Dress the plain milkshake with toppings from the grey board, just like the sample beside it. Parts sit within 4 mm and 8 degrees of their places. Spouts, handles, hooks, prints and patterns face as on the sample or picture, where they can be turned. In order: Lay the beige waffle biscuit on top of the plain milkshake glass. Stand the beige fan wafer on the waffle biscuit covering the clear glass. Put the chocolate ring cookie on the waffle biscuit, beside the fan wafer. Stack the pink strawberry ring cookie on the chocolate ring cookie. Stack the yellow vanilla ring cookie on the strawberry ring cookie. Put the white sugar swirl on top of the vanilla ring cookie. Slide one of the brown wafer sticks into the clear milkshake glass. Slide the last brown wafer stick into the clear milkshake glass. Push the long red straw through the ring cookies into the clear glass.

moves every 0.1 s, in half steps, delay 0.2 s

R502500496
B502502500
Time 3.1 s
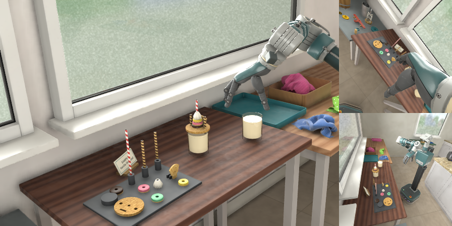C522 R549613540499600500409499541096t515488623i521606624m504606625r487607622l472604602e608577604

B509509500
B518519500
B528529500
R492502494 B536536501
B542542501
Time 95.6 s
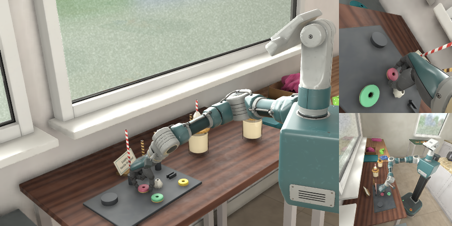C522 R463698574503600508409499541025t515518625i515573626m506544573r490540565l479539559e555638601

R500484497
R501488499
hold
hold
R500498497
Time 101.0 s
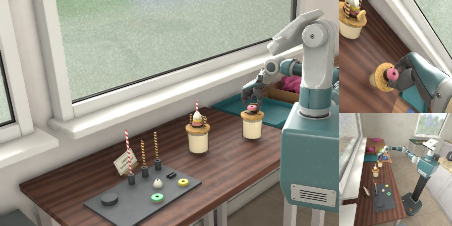C522 R578666671505600507422499563024t515519624i515572625m506544572r491541564l479539558e651621594

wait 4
Rt500501500i500499500
Rt500499500i500499500
Ri500501500
Rt500498500i500502500
Rt500498500i500503500
R500496497t500497500i500503500
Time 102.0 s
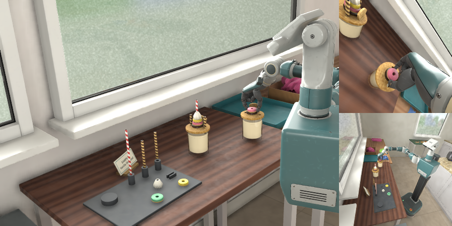C522 R578668671505600507422499563025t515518624i515572625m506544572r491541564l479539558e651621594

R500482497t500496500i500505500m500500501r500500501l500500501
R499464496t500497500i500505500
R494444484m500500502r500500502
R485434468500502500500t500501500i500501500l500500501
R468434440500504500500t500501500e504502499
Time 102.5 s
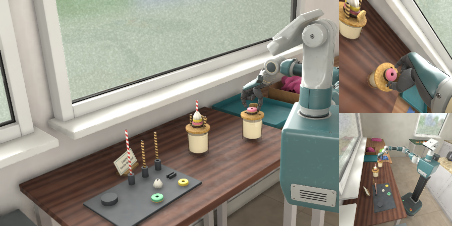C522 R578665671505600507422499563031t515514624i515578625m506544573r491541565l479539558e651621594

R451446412500506500500e506502497
R437466393500508500500e503500500
R427486385500510500500e497498505
R423504384500510500500e485498513
R420516386499510499500e472494522
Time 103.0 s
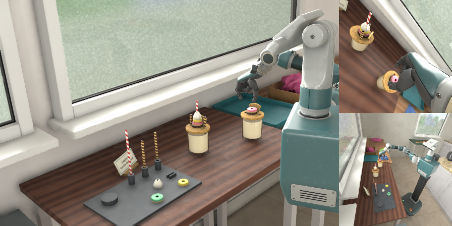C522 R569651655505600507425499566032t515515624i515579625m506544574r491541566l479539559e653621593

R419528388499510499500e460496533
R417536392500510500500
R414544397499510501500
R412552404499510501500
R410558409500508500500
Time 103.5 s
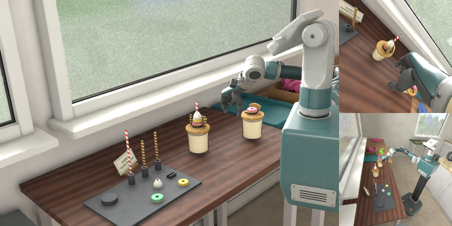C522 R548656627506600507431499573032t515515624i515579625m506544574r491541566l479539559e644620599

R410562411500508500500
R410566414500508500500
R410568417500508500500
R411568418500506500500e363526518
R412566420499506501500
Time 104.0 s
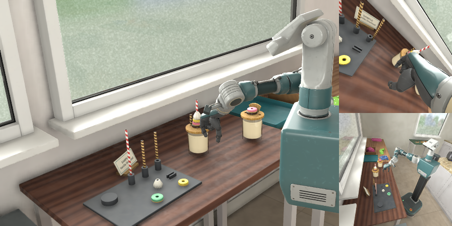C522 R525671604506600507437499578031t515515624i515579625m506544574r491541566l479539559e616622611

R419560427
R431554435500504500500
R449540452
R465526464
R480516478500502500500
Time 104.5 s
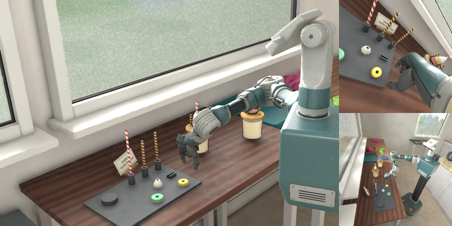C522 R504687586506600505440499580031t515515624i515579625m506544574r491541566l479539559e583631612

R488508487
R496504493
hold
hold
hold
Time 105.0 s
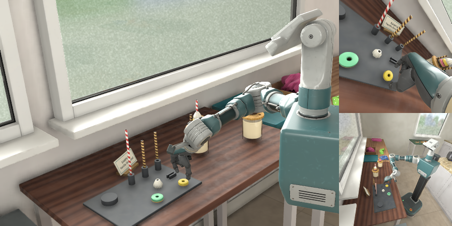C522 R498691581507600505442499581031t515515624i515579625m506544574r491541566l479539559e574634609

hold
R500510497
R500522497e500504500
R501530499e503508500
R500528497t500503500i500497500e503510500
R502524496t500505500i500495500e503508500
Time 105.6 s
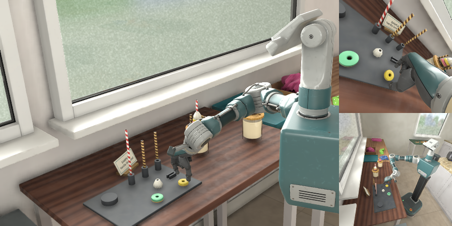C522 R498694581507600505442500581031t515515624i515579625m506544574r491541566l479539559e574635609

R502514496
R500506497t500504500i500496500
Rt500504500i500496500
Ri500496500
Rt500503500i500496500
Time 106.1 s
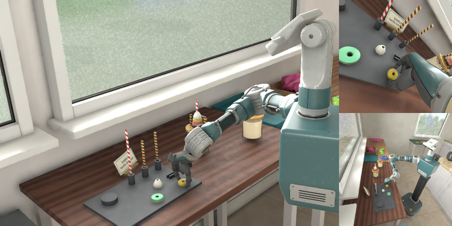C522 R498699581507600505442499581024t515520624i515574625m506544574r491541566l479539559e574637609

Rt500504500i500496500
Rt500501500i500499500m500500499
R503494497r499500499l500500499
R503492497m500500498r499500498
R500486497t500502500i500497500
R500484497l501500499
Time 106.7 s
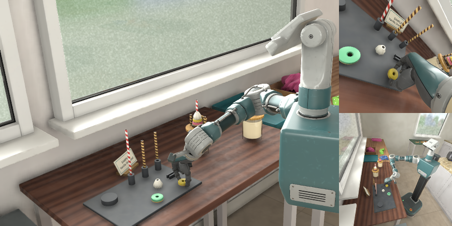C522 R499698581507600505442499581021t515522624i515572625m506544573r490541566l478539559e574637609

R500484497
R501488499
hold
hold
hold
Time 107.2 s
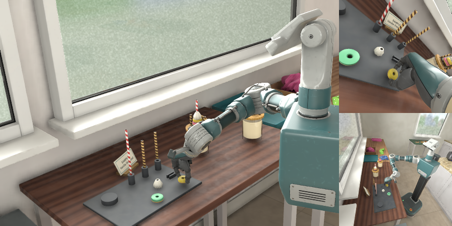C522 R498695580506600505442499581020t515522625i515571626m506543572r490541564l479539558e574635609

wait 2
R512492508
R526484523
R546474542
R562466557
R578458572
R589454582
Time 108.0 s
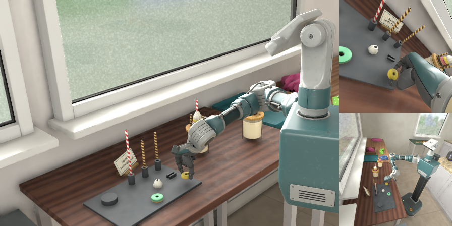C522 R503693585507600506442499581020t515522625i515571626m506543572r490541564l479539558e581633611

R592452585
R591452587
R589454587
R590454589
R588454590
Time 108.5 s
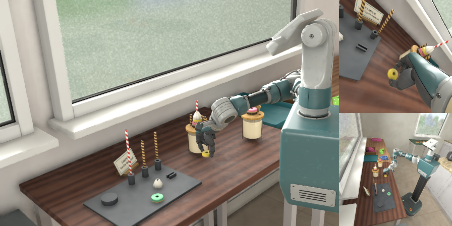C522 R525682606506600506442499581020t515522625i515571626m506543572r490541564l479539558e614625612

R587454591e605484452
R584456594e588494454
R581458597
R579460601
R578464602
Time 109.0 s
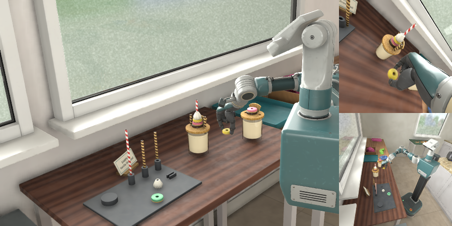C522 R547671630507600506442499581020t515522625i515571626m506543572r490541564l479539558e641619601

R573466606
R569470604e515504490
R563480594
R555490580
R545496556
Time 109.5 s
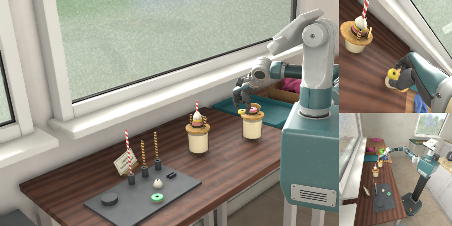C522 R566662656507600505442500581020t515522625i515571626m506543572r490541564l479539558e650618595

R535498536
R523500520
R514500509
R505500503500500500500
hold
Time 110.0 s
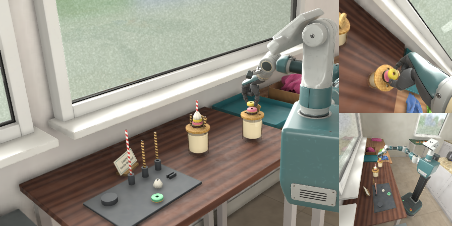C522 R577661670507600506442499581020t515522625i515571626m506543572r490541564l479539558e651618594

hold
hold
hold
R500508497
R500516494501500499500
R500518494
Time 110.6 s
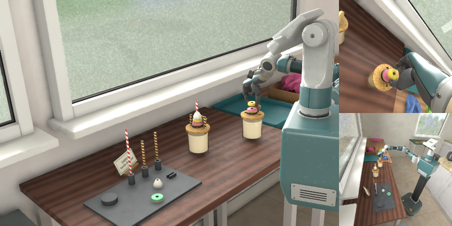C522 R578661671507600506442500581020t515522625i515571626m506543572r490541564l479539558e651618594

R499514496
R500508497
hold
hold
hold
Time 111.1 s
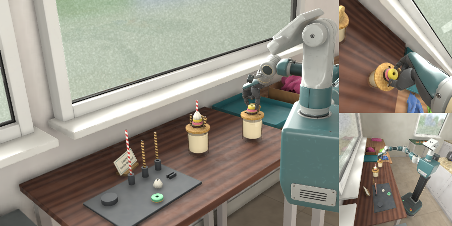C522 R578665671508600506442499581020t515522625i515571626m506543572r490541564l479539558e651618594

hold
Rt500501500i500499500
Rt499500500i500499500
Rt500499500i500501500
Rt500498500i500502500
Rt500497500i500503500
R499496499t500497500i500504500
R499484499t500495500i500506500m500500501r500500501l500500501
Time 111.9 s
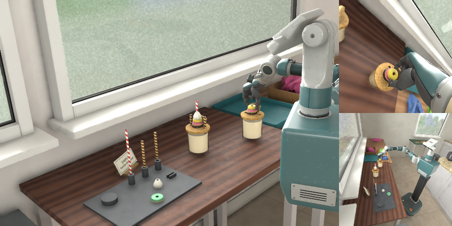C522 R578665671508600506442499581023t515520625i515572626m506543572r490541564l479539558e651618594

R499466496t500497500i500504500m500500502
R496448487r500500502
R489434472l500500501e499506501
R472428450500504500500
R454432428t500501500i500499500
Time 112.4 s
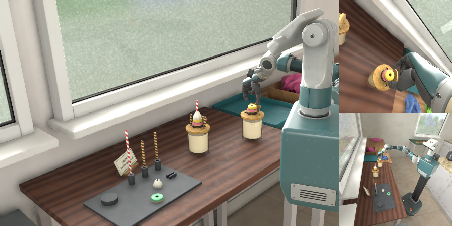C522 R577657670508600506442499581030t515516625i515578626m506543574r490541566l479539559e651618594

R436450410500506500500
R424472399500506500500
R415492396500508500500
R412506399500508500500
R411516403499508501500
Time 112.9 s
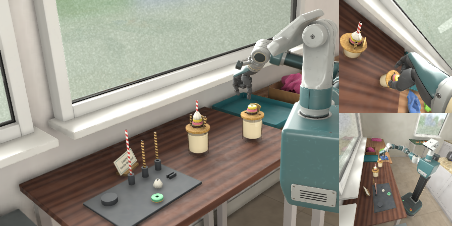C522 R563645650507600507445499584029t515517625i515577626m506543574r490541566l478539559e649618596

R408524406497506500500
R407530408499506499500
R406536413500506500500
R406542415500508500500
R404546419499508501500e386516535
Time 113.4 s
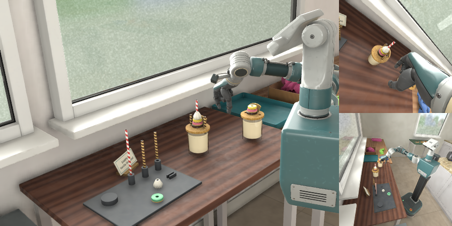C522 R540650626508600506451499587029t515517625i515577626m506543574r490541566l478539559e632619606

R404550422499506501500e378518523
R404552425500506500500e380520516
R404556428500506500500e376528506
R403556431500506500500e374528494
R405560432500506500500e379534485
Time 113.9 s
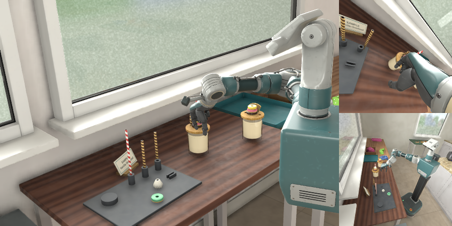C522 R515663607507600505456499590029t515517625i515577626m506543574r490541566l478539560e602624613

R405562432501506501500e381532475
R406564434501506501500
R410562433500506503500
R421556439499506501500
R436546447
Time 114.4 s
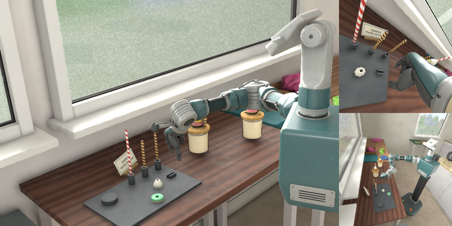C522 R490679591508600504461499592029t515517625i515577626m506543574r490541566l478539560e571632609

R454534461501504501500
R468524470
R480514480
R488506489
R495502494
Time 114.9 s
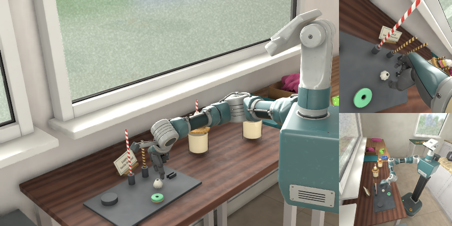C522 R477689580507600504464499593029t515517625i515577626m506543574r490541566l478539560e553639599

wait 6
R503498497
hold
hold
R501500499
hold
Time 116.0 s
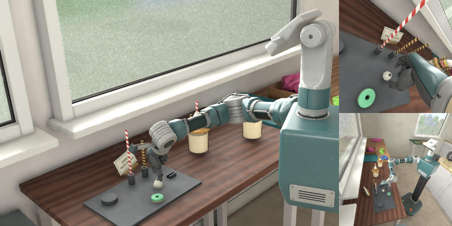C522 R476690579507600504464499593029t515517625i515577626m506543574r490541566l478539560e552640598

hold
R500514497
R500528497
R500538497e500512497
R500536497t500503500i500495500e500510497
R500528497t500506500i500493500
R500518497i500493500
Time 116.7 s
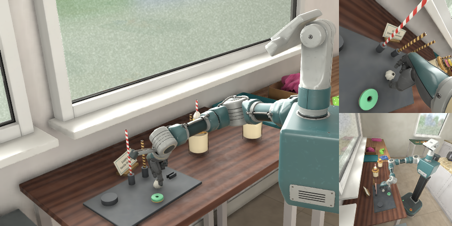C522 R476696579507600504464499593028t515517625i515577626m506543574r490541566l478539560e552642598

R501510499t500505500i500493500
Rt500505500i500493500
R503500497t500505500i500492500
Rt500506499i500494499
Rt500503499r500500499
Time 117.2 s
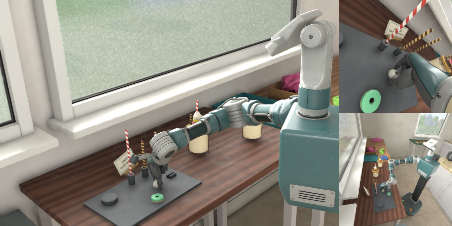C522 R475699579507600504464499593017t515524625i515568626m507543574r490541566l478539560e552643597

Ri501495498m500500499r500500498l501500499
R502496496m500500498l501500498
R502492496r500500498
R500486497
R501484499
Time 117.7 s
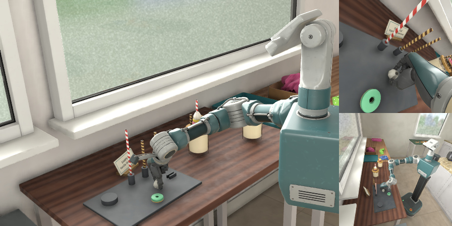C522 R476699579507600504464499593017t515523625i515566626m507544573r490541564l479539558e552643597

R501484499
R500488497
hold
hold
R501498499
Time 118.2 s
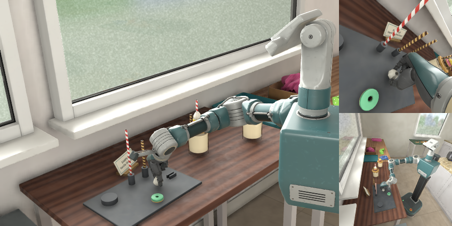C522 R476696579507600504464499593017t515523625i515566626m507544572r490540564l479539558e552642598

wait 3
R513490502
R529480509
R553466517
R572456524
R590448535e581466546
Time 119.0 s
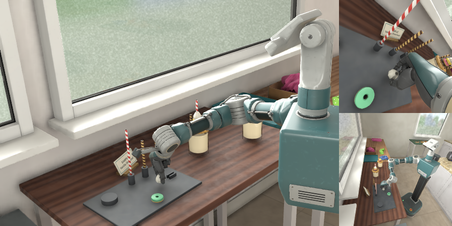C522 R479693580507600504464499593017t515523625i515566626m507544572r490540564l479539558e554641599

R602448545
R607450554
R607454560499498499500
R604458565499496499500
R601460568501492499500
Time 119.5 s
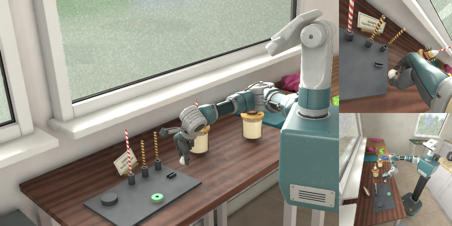C522 R503681592506600504464499593017t515523625i515566626m507543572r490540564l479539558e576634610

R599462572501490499500
R599462575500490500500
R598462579499490499500
R595460579500488500500
R590460583500488500500
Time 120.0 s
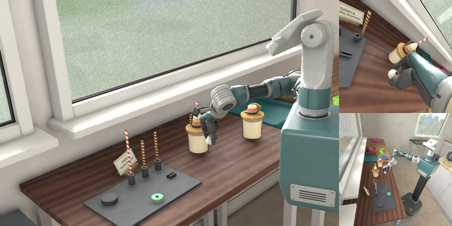C522 R531670613507600504457499590017t515523625i515566626m507543572r490540564l479539558e619623611

R587462586500490500500e611474450
R584464591500492500500
R581468594501494501500
R582474598503496500500
R578480599
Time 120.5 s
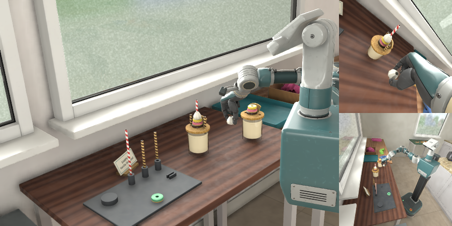C522 R551662633507600505449499586017t515523625i515566626m507543572r490540564l479539558e642618601

R573486603500498500500e527498479
R568490603500498500500e510502491
R560494594e503504497
R550496576e496502504
R535496554e494502505
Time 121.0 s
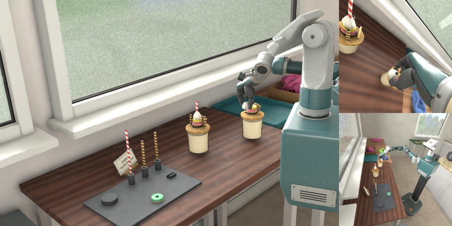C522 R570658659507600505448499585017t515523625i515566626m507543572r490540564l479539558e651616594

R523498538e494500505
R514500522e496504504
R509498513
hold
hold
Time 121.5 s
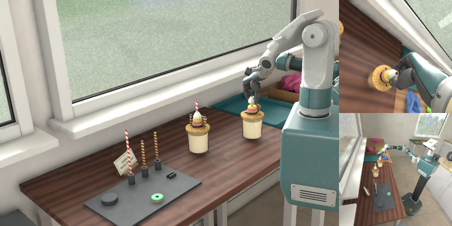C522 R578658671507600505448499585017t515523625i515566626m507543572r490540564l479539558e651616594

hold
hold
hold
R500508497
R499518496
R499520496
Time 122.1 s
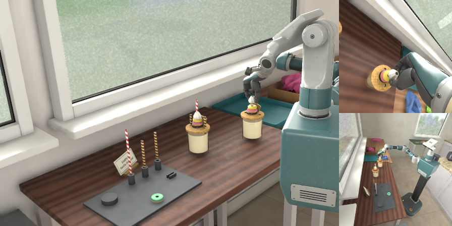C522 R578658672507600505448499585017t515523625i515566626m507543572r490540564l479539558e650616594

R500516497
hold
hold
hold
R500500497
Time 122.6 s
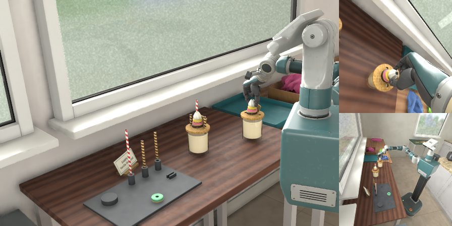C522 R578662672507600505448499585017t515523625i515566626m507543572r490540564l479539558e651616594

hold
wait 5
R497500497
hold
hold
hold
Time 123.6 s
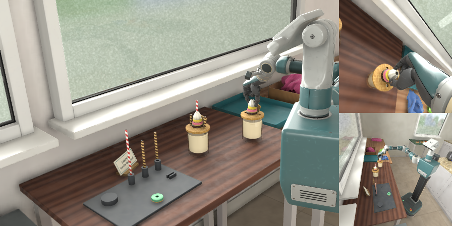C522 R578662671507600505448499585017t515523625i515566626m507543572r490540564l479539558e651616594

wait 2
Rt501503500i500497500m500500499
Rt500501500i500499500
Rt500499500i500501500m500500501
Rt500499500m500500501
Rt500498500i500502500
R500496497t500497500i500503500
R500482497t500495500i500506500
R500466497i500507500m500500501r500500501l500500501
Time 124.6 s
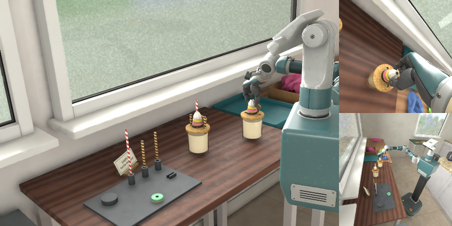C522 R578662671507600505448499585019t514522625i515568626m507544572r490540564l479539558e651616594

R493448493r500500502
R483438481t501500500l500500502
R458436459499504501500m500500501
R435440440500508503500t501505500i500495500r500500501
R414452421501512504500t500506500i500493500
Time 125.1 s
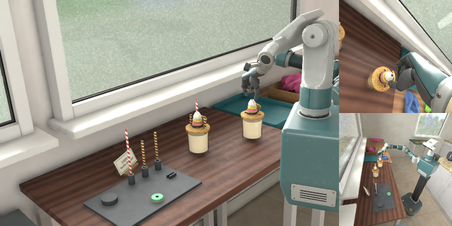C522 R576651669507600505448499585027t515517625i515576626m507544573r490540565l479539559e650616595

R406466413500514506500t500506500
R400478409498516507500t500505500i500493500
R399486411498516507500t500505500
R395492412500516506500t500502499i500496499
R393498413500518506500t500503499i500497499m500500499r500500499l500500499
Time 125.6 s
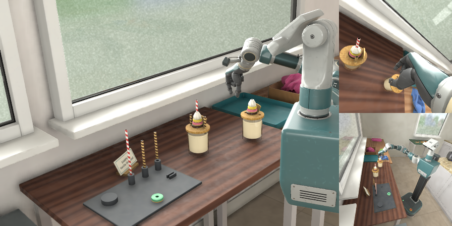C522 R553642649502600505458496591016t515525625i515567626m507543574r490540566l479539560e641617601

R392502415501518507500t500502500i500500499m499500500r500499500l501500500
R389508417500516508500i500501500r500499500e383516534
R387512421498516507500r500500501e377512527
R387516424500514506500e373508517
R385522428500514506500e368516505
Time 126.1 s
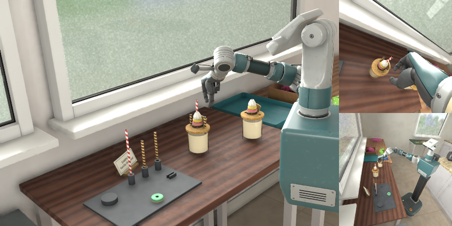C522 R525642629496600505472494596011t515528624i516565625m506544574r490540566l479539559e615621612

R383526432500512506500e366520494
R382530437500510506500e371522484
R383534441501508504500e378520475
R384534442500508503500e380516465
R386534444500508503500e386516457
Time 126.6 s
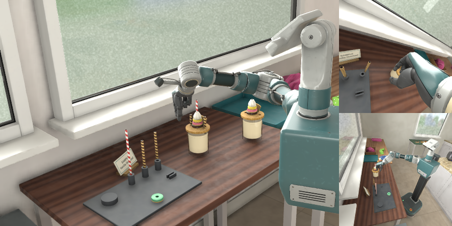C522 R495649612492600505483494598011t515529625i516565625m506544574r490540567l479539560e581625612

R397532450e401512455
R413528457500504503500e423508459
R437520468
R456512475
R473508484
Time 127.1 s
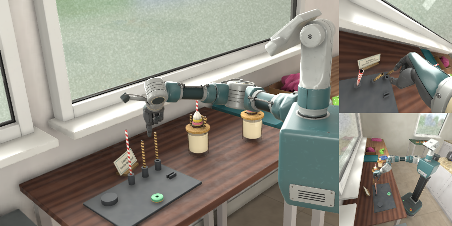C522 R468657600491600504489495599011t515529625i516565625m506544574r490540567l479539560e554628602

R485504489500500503500
R495502494
R500498497501500501500
hold
hold
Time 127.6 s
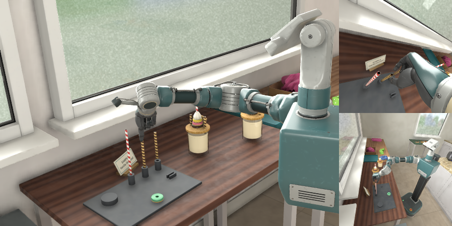C522 R463659598490599504489495599011t515529625i516565625m506544574r490540567l479539560e548629598

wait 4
R503498497
hold
hold
hold
R501510499
R504522502500502500500
R504530502
R503528500t500503500i500499500
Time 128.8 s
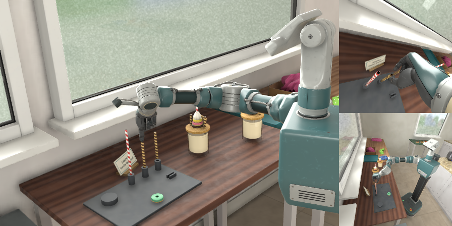C522 R463660598490599505489494599011t515529625i516565625m506544574r490540567l479539560e548629598

R500522497t500505500i500496500
R500512497t500506500
R500504497t500505500i500496500
Rt499505500i500496500
Rt499505500i500496500
